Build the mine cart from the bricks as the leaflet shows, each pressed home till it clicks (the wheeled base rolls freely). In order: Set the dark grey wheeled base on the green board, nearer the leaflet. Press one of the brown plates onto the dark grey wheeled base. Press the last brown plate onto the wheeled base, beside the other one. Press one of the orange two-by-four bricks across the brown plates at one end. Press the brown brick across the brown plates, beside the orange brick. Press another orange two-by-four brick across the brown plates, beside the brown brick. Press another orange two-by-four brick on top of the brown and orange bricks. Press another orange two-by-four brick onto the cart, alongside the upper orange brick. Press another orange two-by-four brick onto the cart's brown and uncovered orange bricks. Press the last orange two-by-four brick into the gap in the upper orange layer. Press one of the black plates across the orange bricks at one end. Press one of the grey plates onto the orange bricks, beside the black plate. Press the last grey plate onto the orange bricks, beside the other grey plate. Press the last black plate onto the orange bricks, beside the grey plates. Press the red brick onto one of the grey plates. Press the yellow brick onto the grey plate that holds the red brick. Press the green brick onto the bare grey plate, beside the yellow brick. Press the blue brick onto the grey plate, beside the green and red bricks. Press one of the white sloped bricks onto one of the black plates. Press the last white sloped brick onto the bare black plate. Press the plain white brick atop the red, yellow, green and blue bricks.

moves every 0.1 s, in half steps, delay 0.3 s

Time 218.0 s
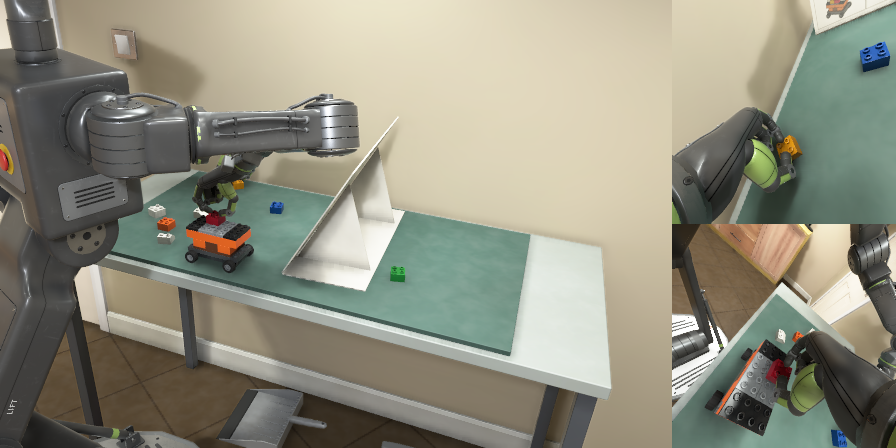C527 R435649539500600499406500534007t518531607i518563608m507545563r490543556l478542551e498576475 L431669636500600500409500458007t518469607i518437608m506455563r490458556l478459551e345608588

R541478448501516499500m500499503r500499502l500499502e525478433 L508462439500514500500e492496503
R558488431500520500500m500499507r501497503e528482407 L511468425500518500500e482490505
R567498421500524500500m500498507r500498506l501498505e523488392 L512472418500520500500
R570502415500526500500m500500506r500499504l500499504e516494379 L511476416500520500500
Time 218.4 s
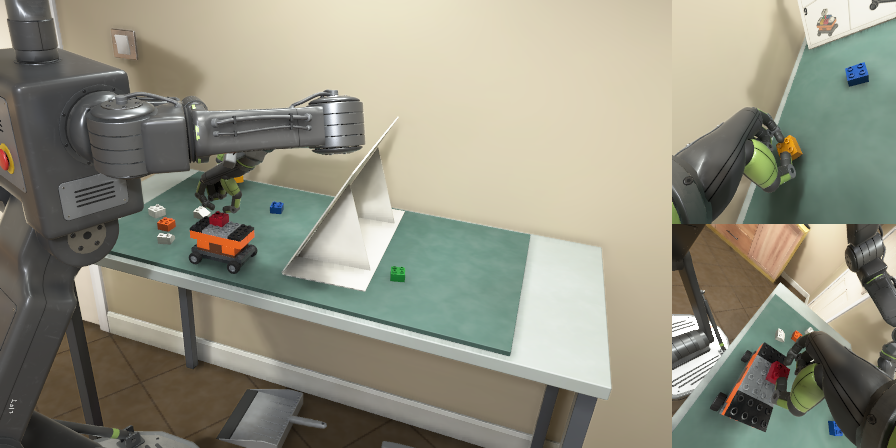C527 R441645533501600500408501540011t518529607i518566608m507544564r490542557l478542552e502572465 L433661627500600500406500465007t518469606i518437608m506455563r490457556l478458551e340606589

R572500416500524500500m500500505r500500503l500500503e506500375 L511474416499520499500t500493497i501507497
R573502415499524501500r500500502l500500502e494504373 L509478418497520500500
R572502416499526501500r500500502 L511476419499520501500
R572502416499526499500r500500502l501500502 L511476419500520500500t501493497
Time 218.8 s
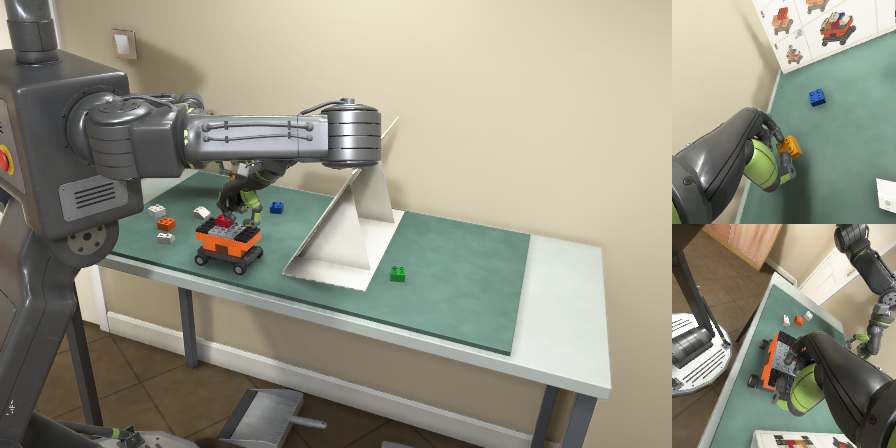C527 R454645518500600500416500555011t518528607i518566608m507543571r490540562l478540556e505570446 L435656611500600501403500477007t518469606i518437608m506455563r490457556l478458551e337604589

R572504416499524499500r500500502 L509474418500520500500
R572502416499524499500r500500502l500500501 L509476418500518500500
R573502418499526499500l500499501 L509476418499518499500
R575504422499528499500 L509476418497520500500
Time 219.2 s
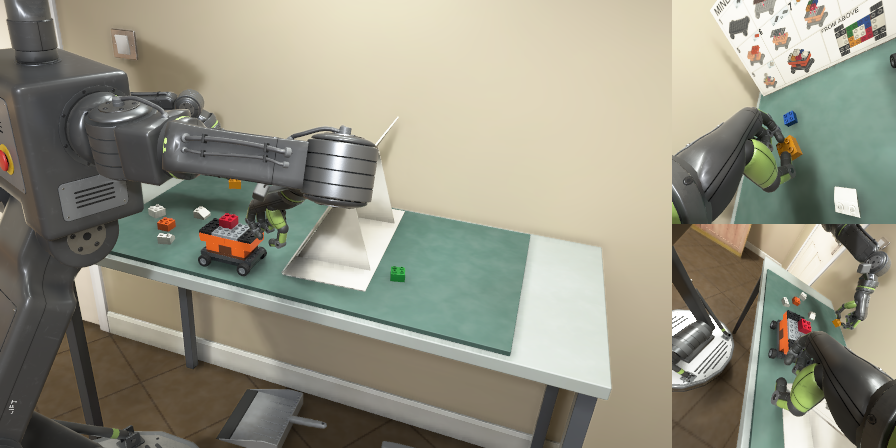C527 R471645499500600500428500570011t518528607i518566608m507543574r490540564l478540558e501572418 L437651593500600500400500492007t518469607i518437608m506455563r490457556l478458551e337604589

R579506432499528499500 L511476419499520501500
R586512471500530500500 L511476419500520500500
R589520513500534500500 L511476419500520500500i501508496
R586524549499534499500 L509478421500520500500t500492496
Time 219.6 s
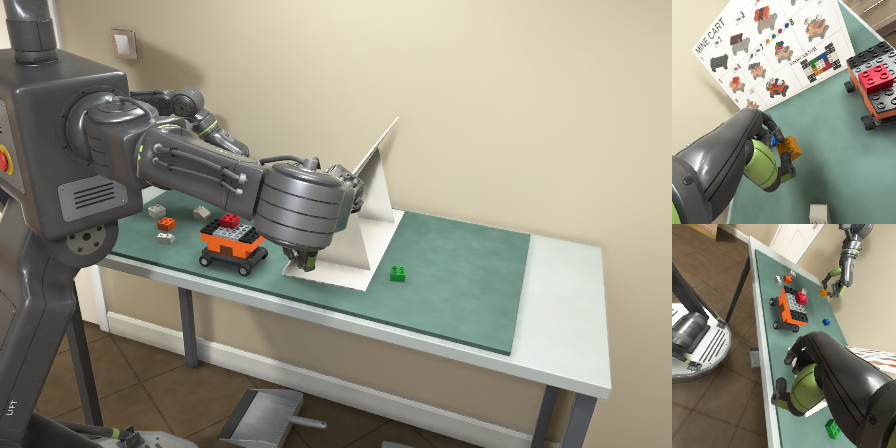C527 R487647482500600500444500583011t518528607i518566608m507543574r490540566l478539559e490574395 L439646575500600500400500507007t518469607i518437608m506455563r490457556l478458551e340605589

R577524570499530499500 L509482421499520499500
R571524579499528499500e550494584 L507486421497518500500
R570524578499530499500e545496589 L505488425499516501500i502508496
R571522579500530497500e535500585 L507492432500514500500
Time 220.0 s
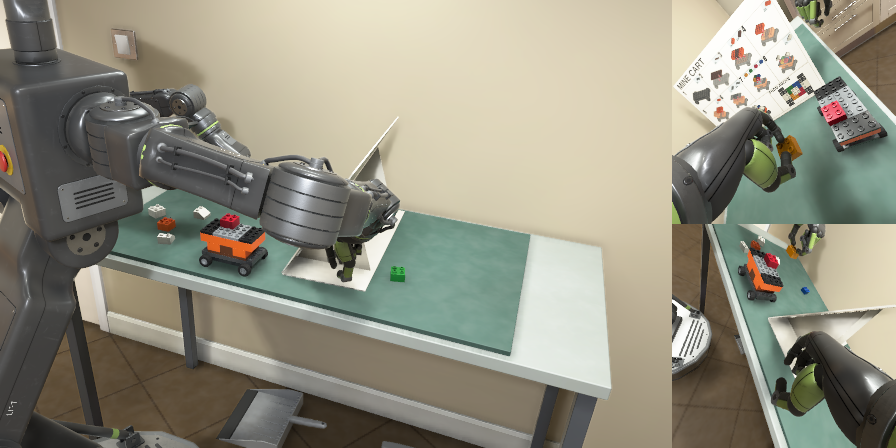C527 R507651486499600500466500594011t518528607i518566608m507543574r490540566l478539559e492574397 L442641557500600501403500522007t518469607i518437608m506455563r490457556l478458551e347606589

R570524578501528499500e529508588 L506498442499510499500
R565522573501528499500 L503500453499508499500
R560522568500526497500 L501504465500506500500t501493497i501507496
R548520557500520497500 L499506477500504500500t500496498i500505497
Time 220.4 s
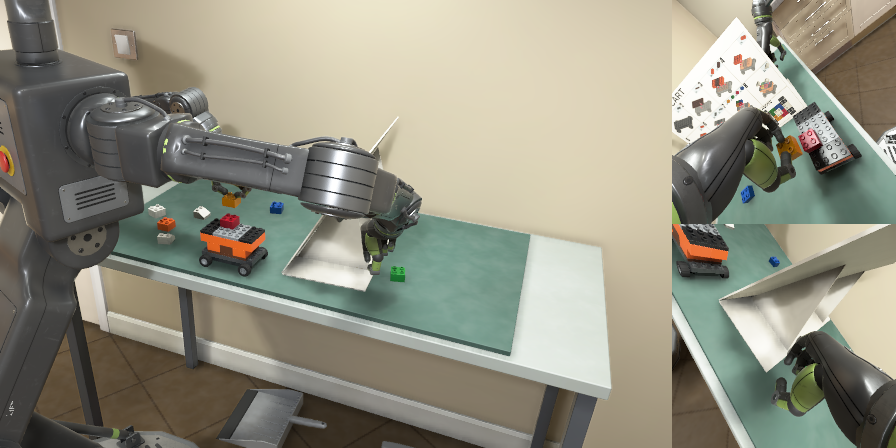C527 R526658505499600500490500600011t518528607i518566608m507543574r490540566l478539559e502575421 L444640540500600500406500534007t518469607i518437608m506455563r490457556l478458551e358609587

R535516544500516497500 L498506487i500504498r500500501l501500501
R520514528501510499500 L497504497m500500501
R509512514501506499500
R503506506 L497498500i501504498l500500501
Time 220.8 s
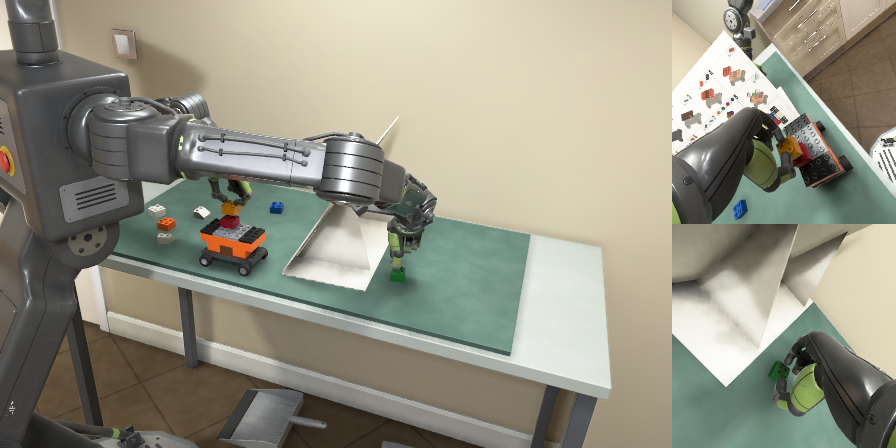C527 R536662517499600500505500600011t518528607i518566608m507543574r490540566l478539559e505578433 L445641534499600500407500537008t518469607i518437608m506455563r490457556l478458551e361610585

R499500501
Lt500495498i501505498
hold
hold
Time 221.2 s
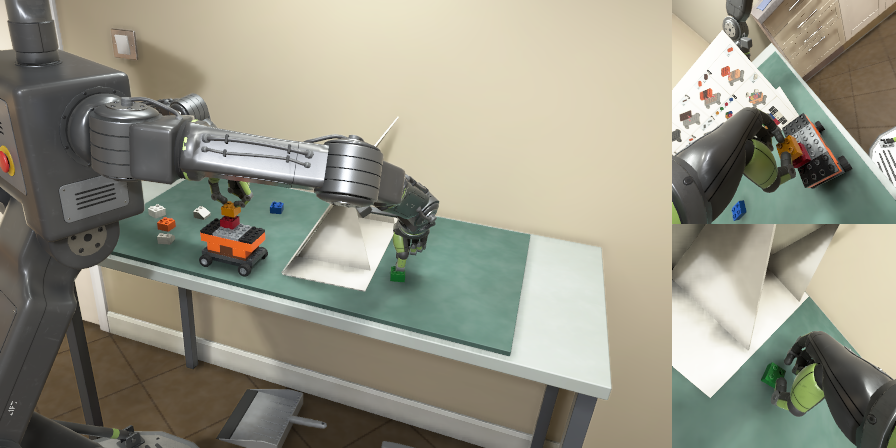C527 R539665520500600500510500600011t518528607i518566608m507543574r490540566l478539559e505581438 L445641534500600500407500537008t518469607i518437608m506455564r490457557l478458552e361611585

Lm500500499l500500499
R496496502 L496498502r500500499
R494494503 L494500503
Lt501494497i501506497
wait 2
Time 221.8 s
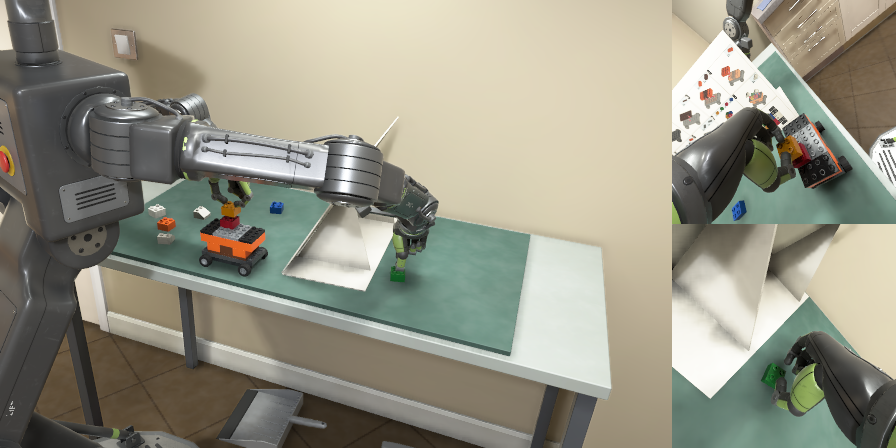C527 R539665520500600500510500600011t518528607i518566608m507543574r490540566l478539559e505581438 L445641534500600500407500537008t517469607i518437608m506455563r490457557l478458551e361611585

hold
hold
Lt500493497
Li501507497
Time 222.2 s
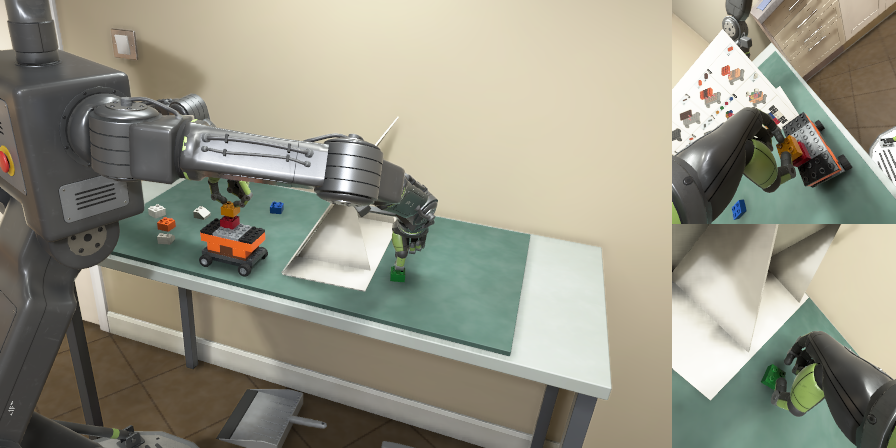C527 R539664520500600500509500600011t518528607i518566608m507543574r490540566l478539559e505580438 L445642535500600500407500537008t518469606i518437608m506455563r490457556l478458551e361611585

hold
hold
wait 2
Lt501492497i502508496
hold
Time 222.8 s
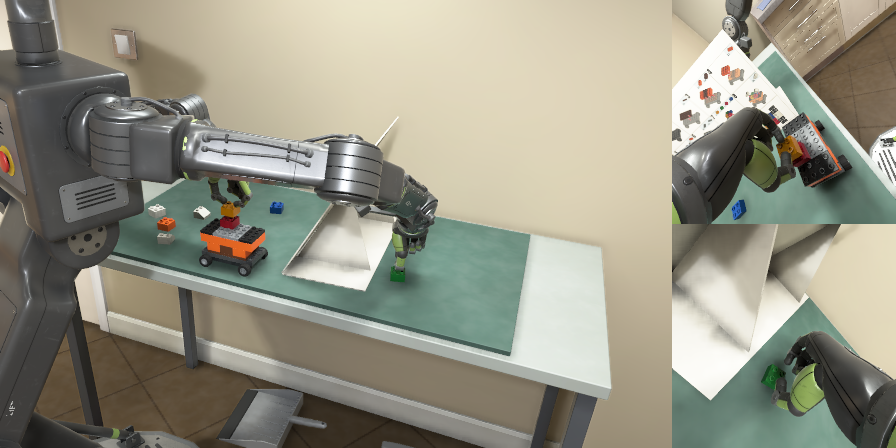C527 R539665520500600500509500600011t518528607i518566608m507543574r490540566l478539559e505580438 L445642535500600500407500537007t518469606i518437608m506455563r490457556l478458551e361611585

hold
R498506496 L506500497i501508496
R501516493 L514500494500502500500t500493497i501507496
R501520496 L524502490t500496498i500505498
R499518499 L529506487500504497500
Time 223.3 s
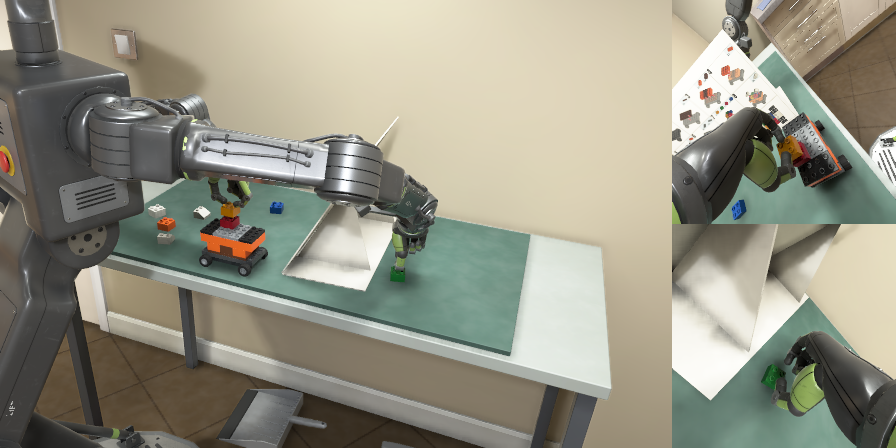C527 R539665520500600500509500600011t518528607i518566608m507543574r490540566l478539559e505580438 L445642535500600500407500537007t518469607i518437608m506455563r490457556l478458551e361611585

R497512500 L522514491
R496508499 L511520494t500495498m500500501
L503520497i501505497
L496516499
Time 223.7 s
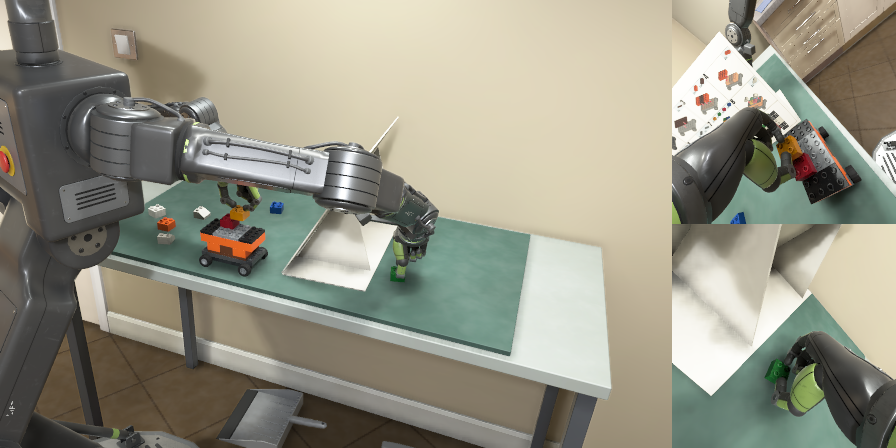C527 R539670519500600500509500600011t518528607i518566607m507543574r490540566l478539559e504584439 L451644532500600500408500539008t518469607i518437608m506455563r490457556l478458551e366612583

L494512500m500500499
Ri499500501 L496506502
L496506502t500494497
L497506500
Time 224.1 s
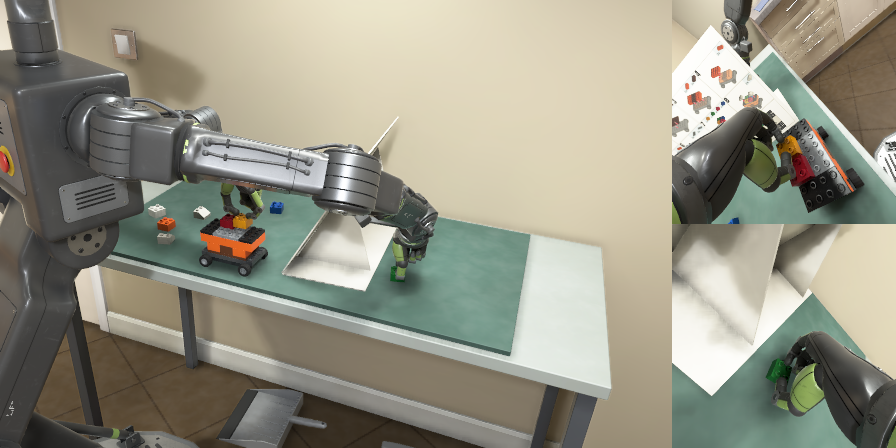C527 R539670519500600500510500600011t518528606i518565607m507543574r490540566l478539559e504584439 L452648532500600500408501539008t518469607i518437608m506455564r490457556l478458551e366614582

Li501506497
Lt500493498i501507497
Li502508497
Ri499501502 Lt501492497i502509496
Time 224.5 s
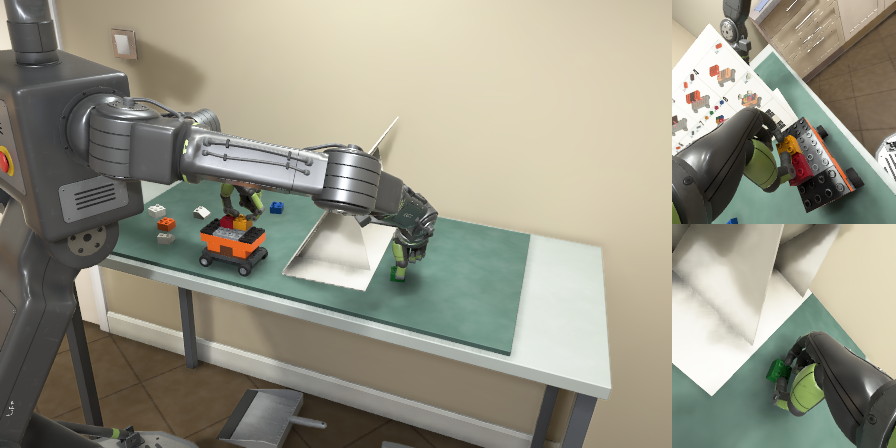C527 R539670519500600500510500600011t518528607i518565607m507543574r490540566l478539559e504584439 L452648532501600500408501539007t518469606i518437608m506455563r490457556l478458551e366614582

hold
hold
hold
Rt500501499i500499500 L497500500
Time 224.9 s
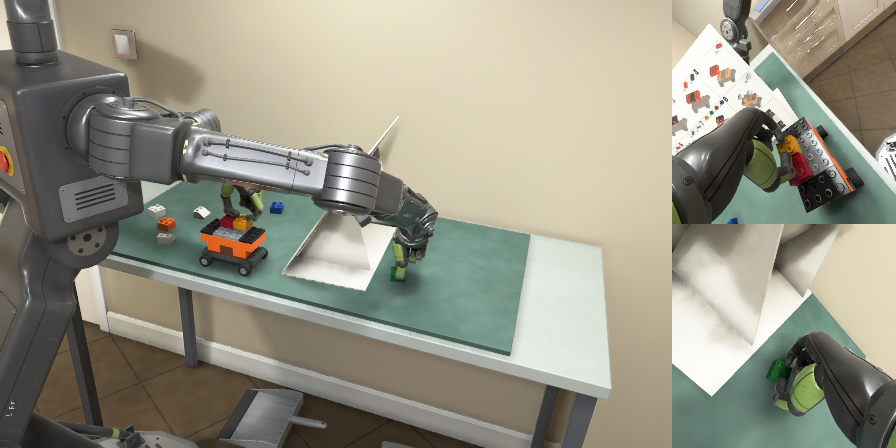C527 R539670520500600501510499600010t518528607i518565607m507543574r490540566l478539559e504585439 L452648532501600500408501539007t518469606i518437608m506455563r490457556l478458551e366614582

Rt500504499i501497499m500500499r500500499l501500499 L497496500
Rt500507497i501494497m500500497r500500497l501500497 L497494500
Rt500508497i501493497
R497500497m500500497r500500497 L496500499
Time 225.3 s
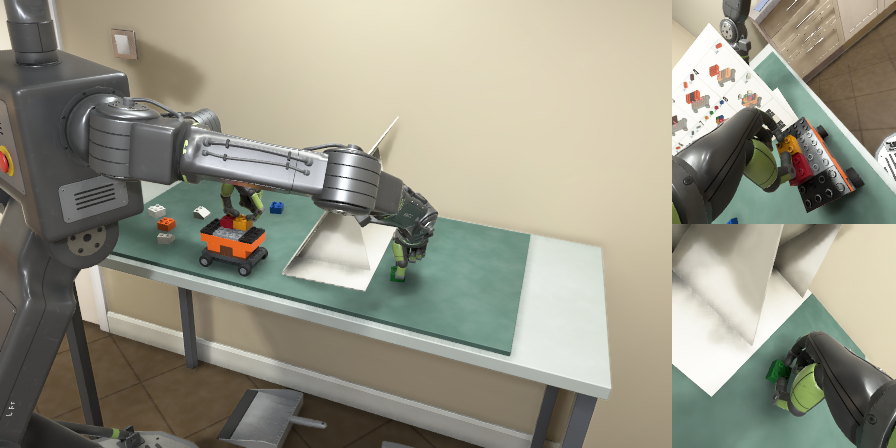C527 R539670520500600501510499600010t518529606i518565608m507543574r490540566l478539559e504585439 L452648532501600500408501539007t518469606i518437608m506455563r490457556l478458551e366614582

Rm500500497r500500497l501500498 L494506500
Rt501507497m500500497l501501498
Rm500500497r500500497l500501498
Rm500500497r500500497l500500498
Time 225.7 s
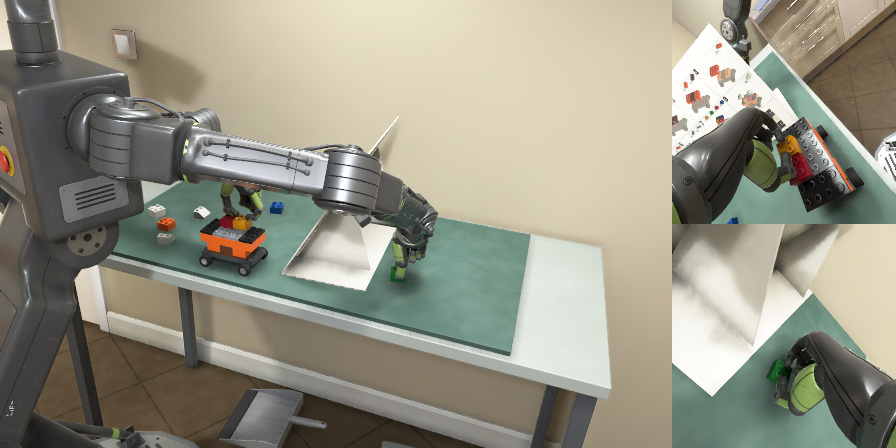C527 R539670520500600500509500600007t517531606i518563607m507543570r490540562l479539557e504585439 L451648532501600500408501539007t518469606i518437608m506455563r490457556l478458551e366614582

hold
Rm500500497r500501498l500501498
hold
L497502500
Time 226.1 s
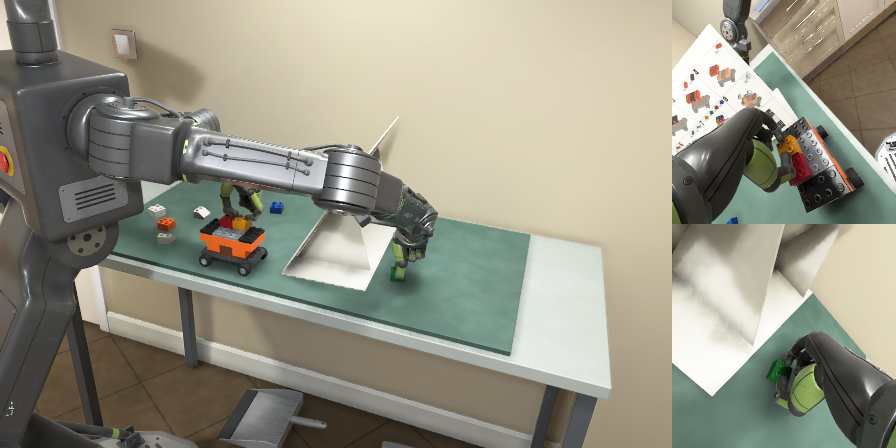C527 R539670520500600500509500600007t517531606i518563607m507543566r490540559l479540553e504585439 L451648532501600500408501539008t518469606i518437608m506455563r490457556l478458551e365614582

Rm500501498r500501499l500501499 L497500500
L497496500
L497494500500498500500
Rt501507497i501493498m500501500r499501499l500500499 L497494500500496500500
L497500500500496500500
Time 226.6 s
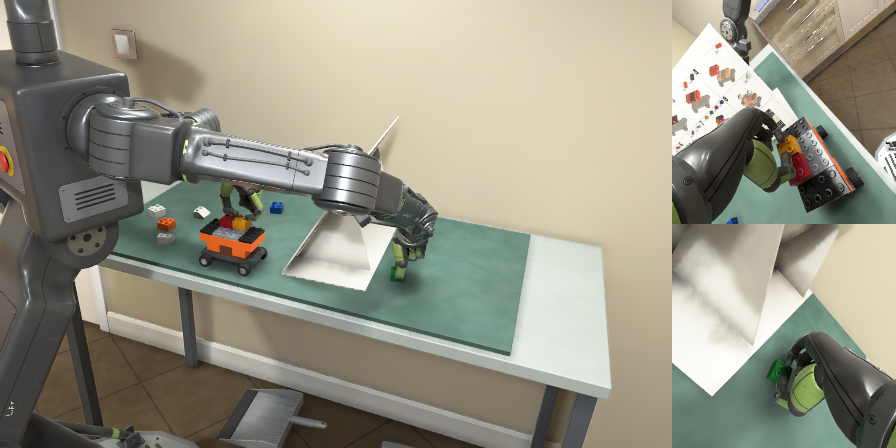C527 R539670520500600500509500600007t517531606i518563607m507544563r490541557l478541552e504585439 L451648532501600500408501539007t518469606i518437608m506455563r490457556l478458551e365614582

L497506500
L497506500e499496501
hold
hold
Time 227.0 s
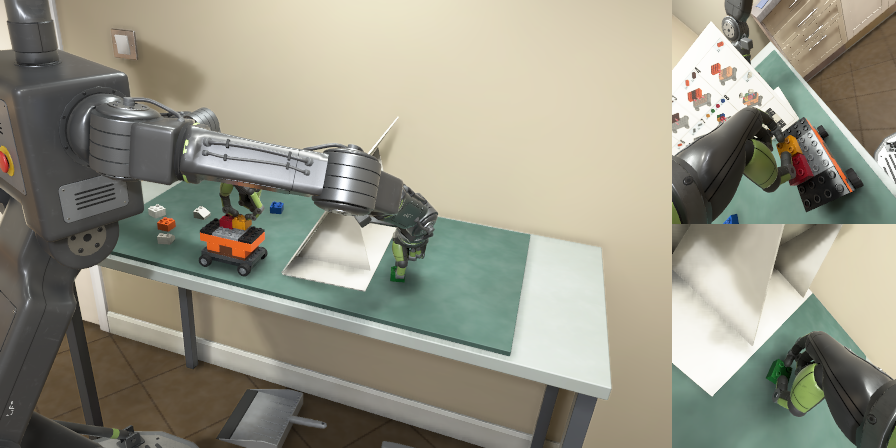C527 R539670520500600500509500600008t517531606i518563607m507545563r490542556l478542551e504585439 L451648532501600500407501537007t518469606i518437608m506455563r490457556l478458551e365615582

hold
hold
L496498502
L496492502
L499488501
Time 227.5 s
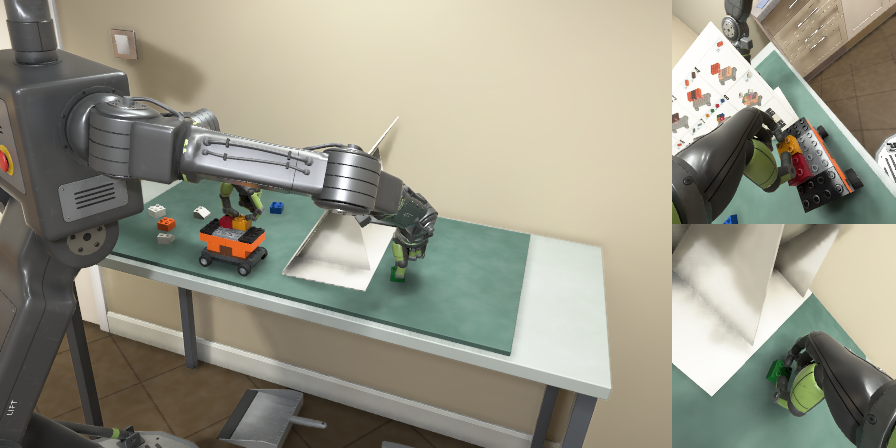C527 R539670520500600500509500600008t517531606i518563607m507545563r490542556l478542551e504585439 L451648532501600500407501537008t518469606i518437608m506455563r490457556l478458551e365614582

L499488501
L499492499
hold
hold
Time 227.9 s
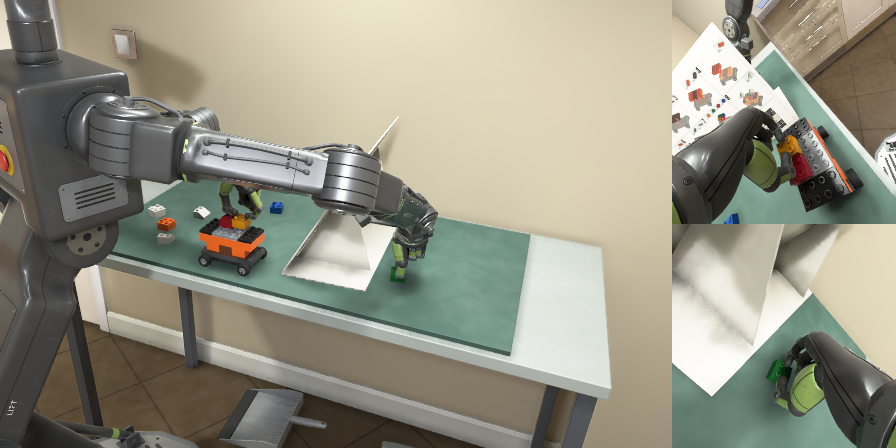C527 R539670520500600500509500600008t517531606i518563607m507545563r490542556l478542551e504584439 L451647532500600500407500537007t518469607i518437608m506455563r490457556l478458551e366613582

L497498500
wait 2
L496502502500502500500
L496506502
L497506500
L497506500
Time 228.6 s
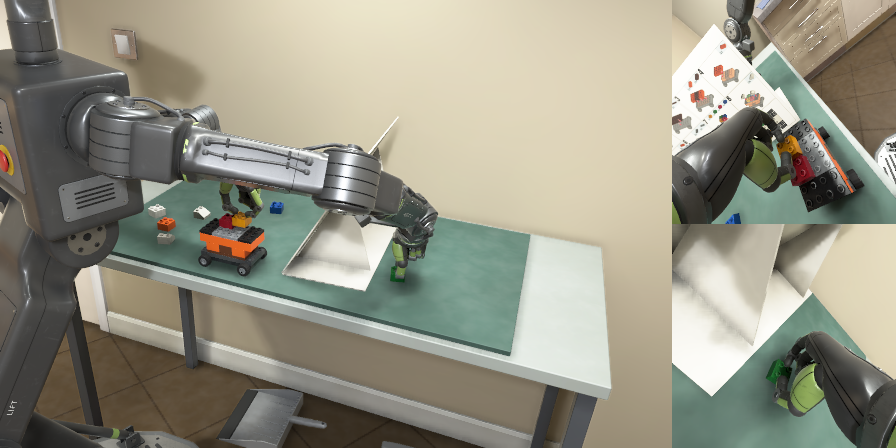C527 R539670520500600500509500600008t517531606i518563607m507545563r490542556l478542551e504584439 L451646532500600500407501537007t518469607i518437608m506455563r490457556l478458551e366613583

L497506500
L497506500
hold
hold
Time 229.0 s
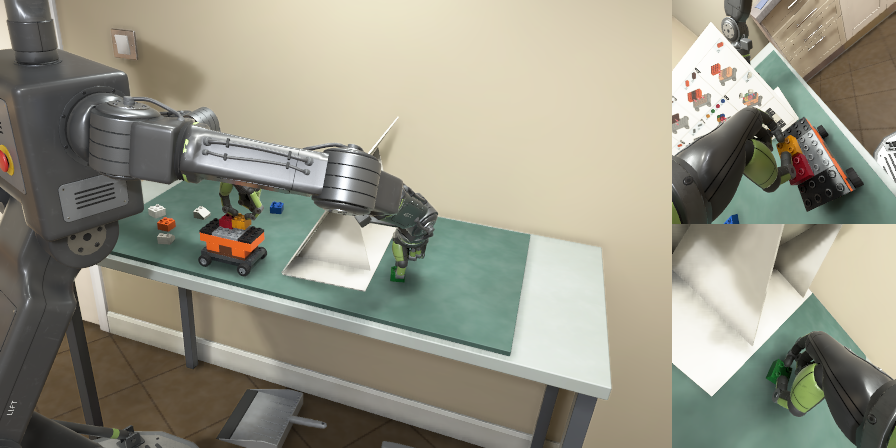C527 R539670520500600500509500600008t517531606i518563607m507545563r490542556l478542551e504584439 L451648532500600500408500538007t518469607i518437608m506455563r490457556l478458551e365613582

hold
Rt501508497r500501499 L496500502t500496498i500504498
L496498502t500499500i500501500
L499492501t500502500i500498500
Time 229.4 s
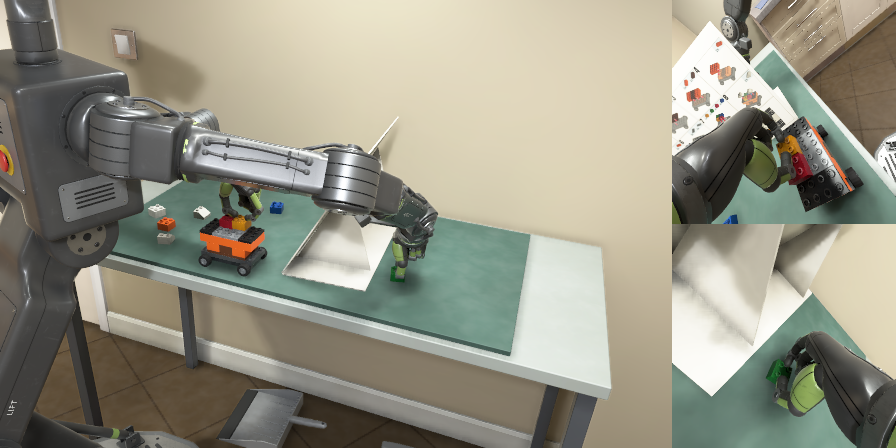C527 R539670520500600500509500600008t517531606i518563607m507545563r490542556l478542551e504584439 L451649532501600500408501538008t518469606i518437608m506455563r490457556l478458551e365614582

L499486501t500503501i500497500
hold
Lt500501500m500501504r500502502l500501501
Lm500501506r500501504l500501503
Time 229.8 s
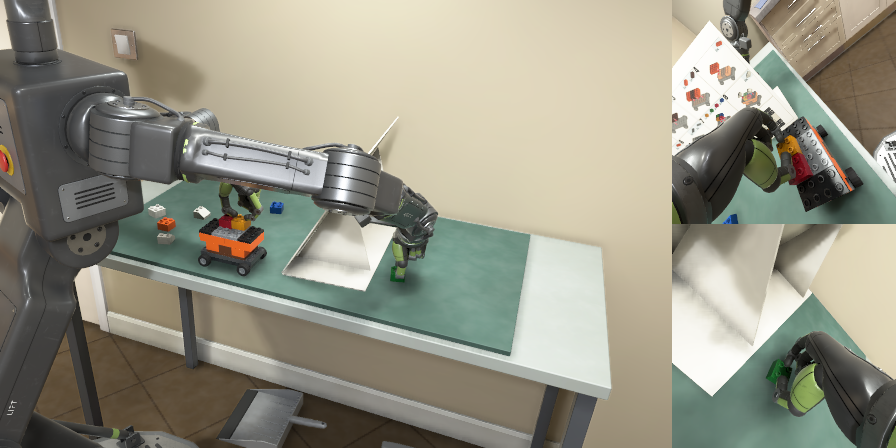C527 R539670520500600500509500600008t517531606i518563607m507545563r490543556l478542551e504584439 L451648532500600500408500538008t518469607i518437608m506455563r490457556l478458551e365613582

Lt500500499m500500507r500503505
Lm500500506r500501506l501501506
L499498499t500495500i500505500m500500506r500501506l501501506
L501498499r500500505l501501505
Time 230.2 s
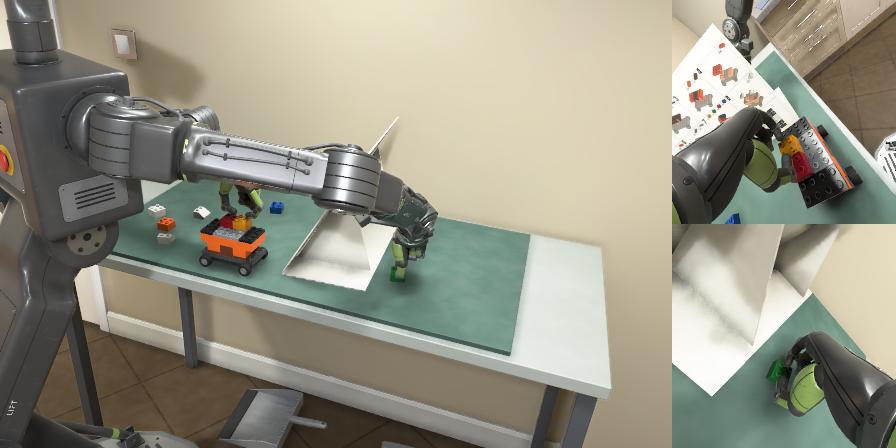C527 R539670520500600500509500600008t517531606i518563607m507545563r490543556l478542551e504584439 L451647532500600500407500538011t518471607i518434608m506456567r490459559l478459553e365613583

L504498498i500505500
L501500499i501505500
L499504499i501505500
L497510500t500499500i501505500
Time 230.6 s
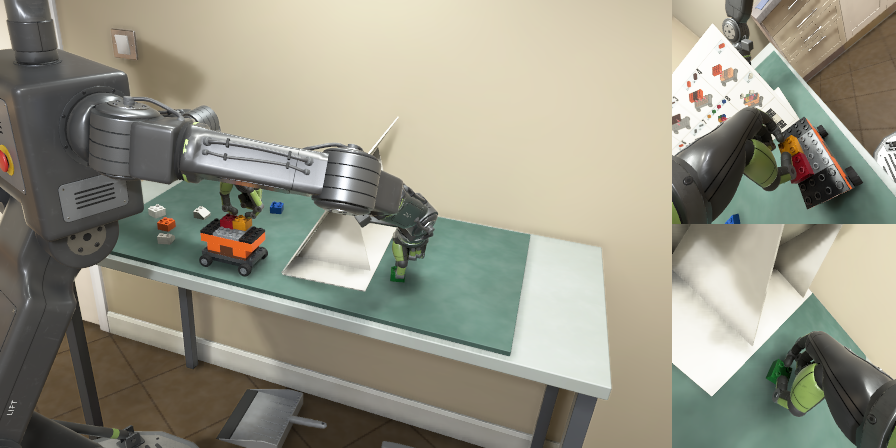C527 R539670520500600500509500600008t517531606i518563607m507545563r490543556l478542551e504584439 L451647532500600500407500538005t518467607i518438608m506456574r490460566l479461559e366613582

L494516500t500497500i500505500
L493522502500500503500t500497500i500504500
L493526502i500504501
L493530502t500498501
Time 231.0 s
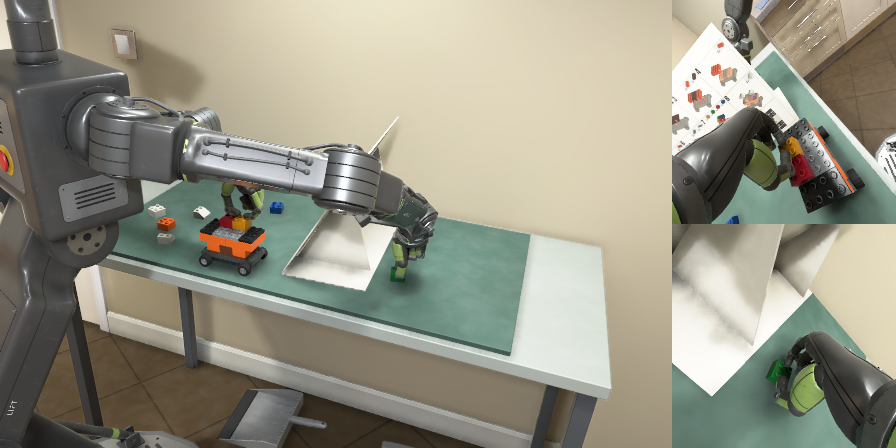C527 R539670520500600500509500600008t517531606i518563607m507545563r490543556l478542551e504584439 L452648532501600500408501538001t518466606i519444607m506456574r490460566l479461560e366613582

L490534502500500506500
L490534502t500498502
L490530502502500504500t500500501i499498503
L493520502t500498500i500500502m500500498r500500498l500500498
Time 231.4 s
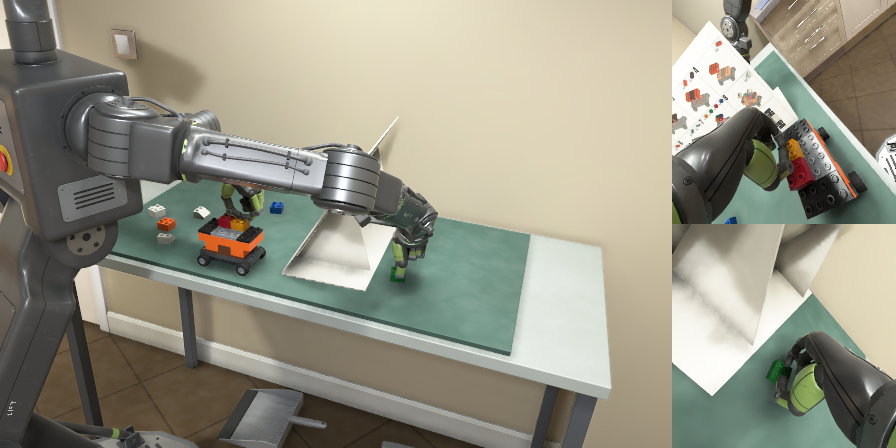C527 R539670519500600500510500600008t517531606i518563607m507545563r490543556l478542551e504585440 L452649532501600499408501538000t517462604i520450605m507456574r490460566l479461560e365614582

L494508500501500501500t500495498i500503500m500500497r500500497l501500497
L497502500m500500497
L497498500t501494498m500500497r500500497l501499497
L497498500500500500500i501504499m500500497r500500497
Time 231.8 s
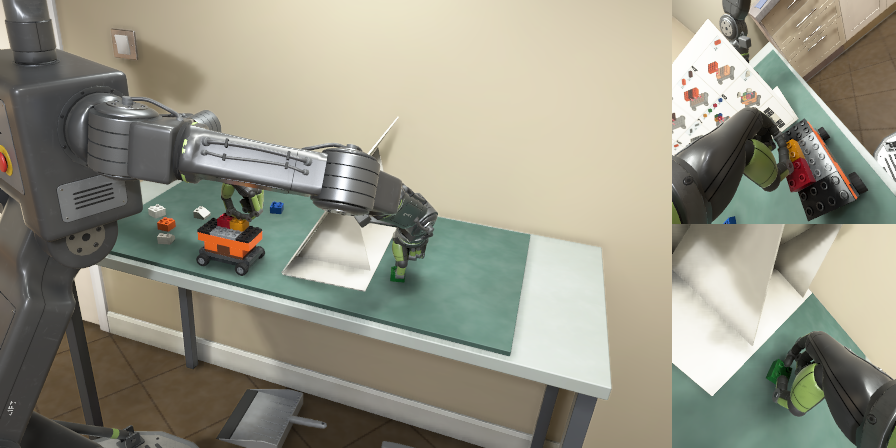C527 R539670519500600500510500600008t517531606i518563607m507545563r490543556l478542551e504585440 L452649532500600499408500538000t518462604i520450604m507456573r490460565l479461559e366614582

Lt501494498m500500497l500500498
Lt501494498i501505498m500500497r500500497l500500498
Rt501508496 Lm500500497l500500498
Li500505498m500500497r500499497l500499498
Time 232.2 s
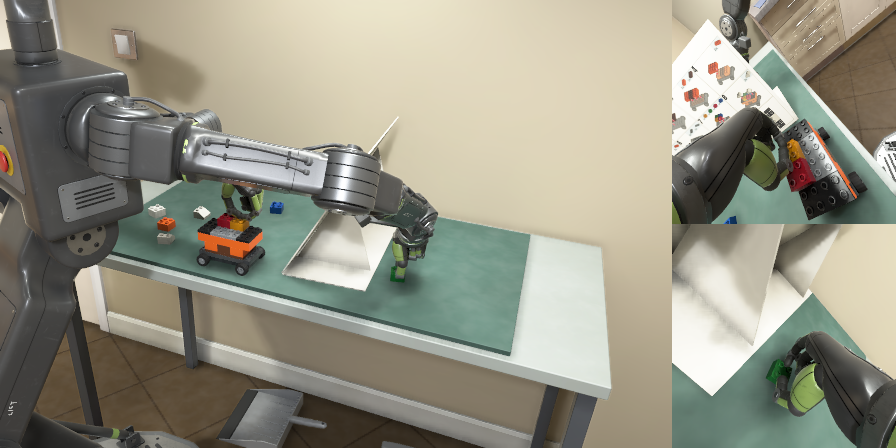C527 R539670519500600500509500600008t517531606i518563607m507545563r490543556l478542551e504584439 L452649532500600499408500538000t518461605i520450606m507456569r490460561l479460555e366614582

R499500499 L497498500t501494497r500500498
R497488497 L497490503t500498499i498501499m500500501r500500501l500500501
R493474496499498499500e503478494 L499480510t500505501i496492501m500500506l500500503
R481458488500494500500t501506497i501495498e502464480 L502482532501496499500t500510502i496485502r500500506l500501503
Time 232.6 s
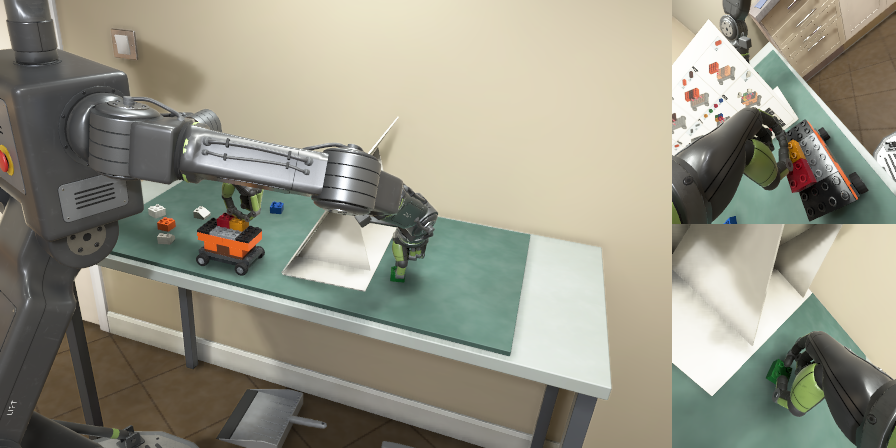C527 R539670519500600500509500600008t518531606i518563607m507545563r490543556l478542551e504584439 L452649532500600499408500538000t518461605i522451606m507456566r490460559l479460553e366614582

R464448477500488500500t501504498i500497499 L504492556501494499500t500510502i498485501m499500506
R447446460500480500500m500500501r500500501l501500501 L506506578500492500500i498490501m499500504l501502503
R431448448500476500500i501496499 L511518590500490500500t500503500r500500502
R424454441500472500500t501505498i501495498 L512526597500490500500r500500502
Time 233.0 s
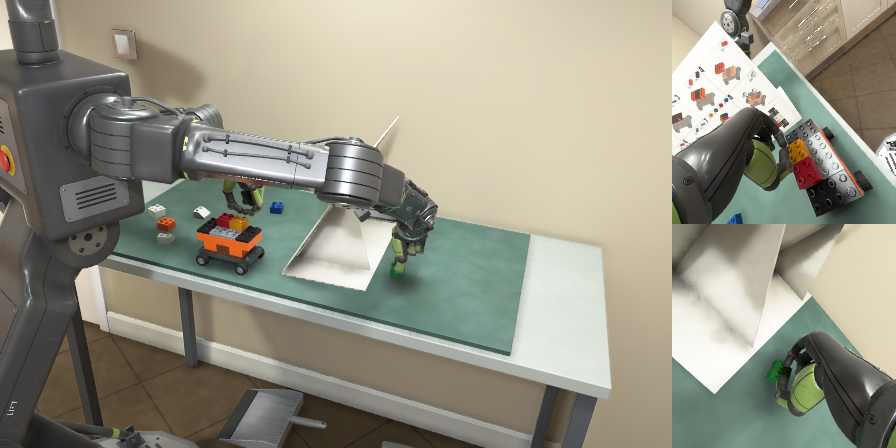C527 R537664517500600500506500600007t518532606i518563608m507545563r490543556l478542551e505578434 L453646537500600500407500537003t518467606i519441607m507456571r491460562l478460556e364611584

R421456441500470500500i501494498 L511526599501490499500l500500501
R421456441499470501500t501506497i501493497m500500499e476488430 L511526599501490499500
R421456441499470501500t500507497r500500499l500500499e472490434 L509528597500490500500l500499501
R421456441500470503500t500508496i501492496 L511528599500488500500
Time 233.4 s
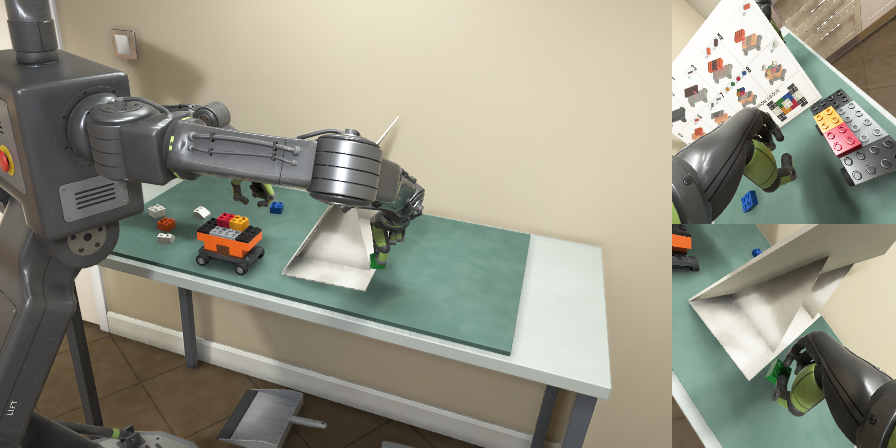C527 R522654506501600500487500599007t518532606i518563608m507545564r490543557l479542552e501573416 L455651557500600500405500530011t517471607i517434608m506456574r491460565l479462558e359610586

R419458443500470503500 L511526596501490499500
R417456448499470501500 L511522587501492499500
R416460461500468500500r500501500 L509520578501492499500
R414472492500464500500 L506520564501492499500
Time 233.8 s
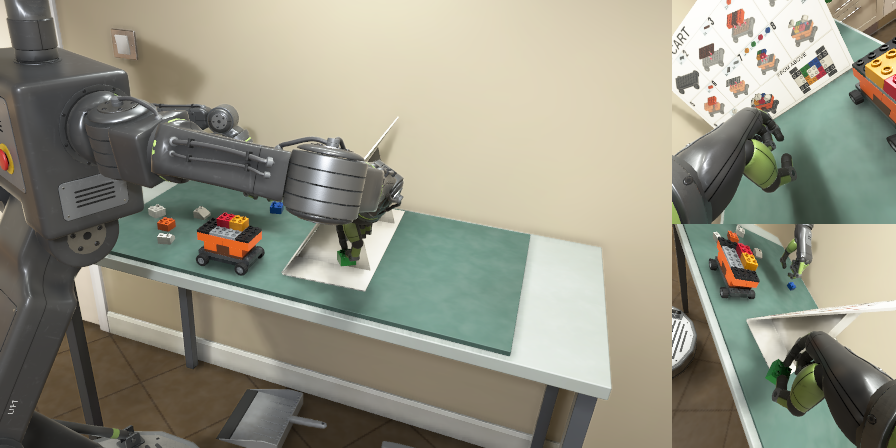C527 R505645493500600500465500594007t518532606i518563608m507545563r490543556l478542551e494572401 L459657579500600499402500522011t517472607i517434608m506456574r491460566l479461559e360609586

R412484526499464501500 L504518548501494499500
R415494554499466501500t500507497e544482570 L504516531e508502497
R421500568499468501500t500505499i501495498e549476594 L502512516501498501500e508500500
R424500571500468500500t500504499l500500501e546478605 L499506504
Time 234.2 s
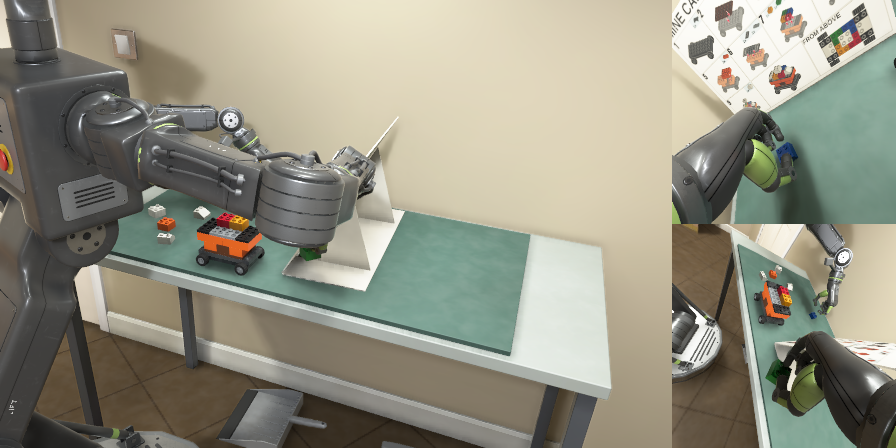C527 R489638487501600501446500584007t518532606i518563608m507545563r490543556l478542551e491573396 L461661594500600500401500517011t517472607i517434608m506456574r491460566l479461559e363609585

R421502571501468501500m500500501r500499501e539484612
R421502571501468501500t500505498e530490622
R423502573501470501500t500506497i501494497e520494624
R428502567501472501500i501493497r500501499e508498619
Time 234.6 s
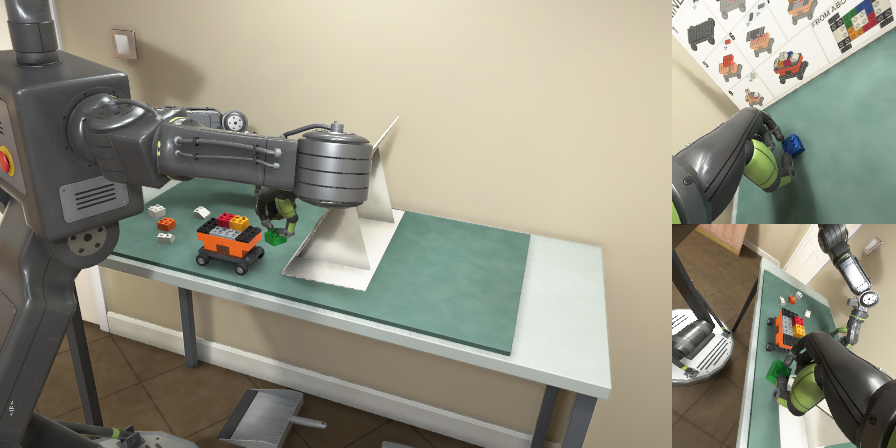C527 R470638502501600500424501565007t518531607i518563608m507545563r490543556l478542551e502567421 L462664599500600500401500515011t517472607i517434608m506456574r491460566l479461559e366609585

R438502559500474500500t500507496i501492496m500500499
R449504548501478499500t501508496l500500499
R458506535501484501500
R474508522501490501500t500507497
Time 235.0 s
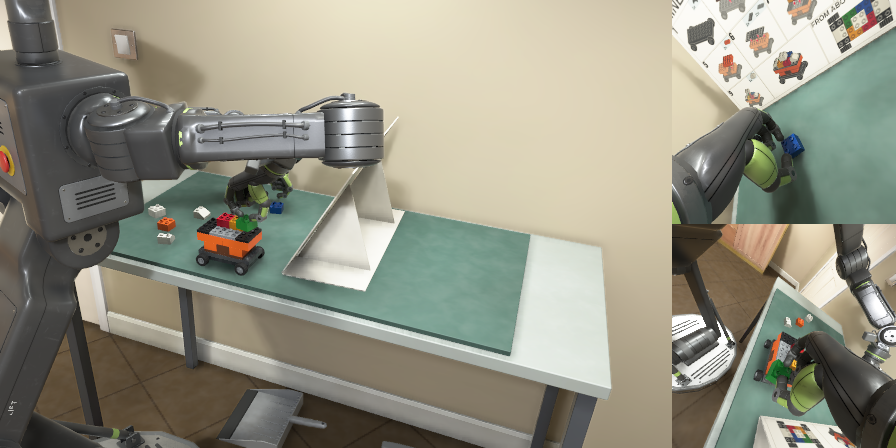C527 R453639518500600500411500546007t518532607i518563608m507545564r490543557l478542552e505566447 L461664599500600500401500515011t517472607i517434608m506456574r491460566l479461559e365609585

R488508510t500504498i501495497
R494504503i501496498m500500501l501500501
Rr500499501
Rm500499502
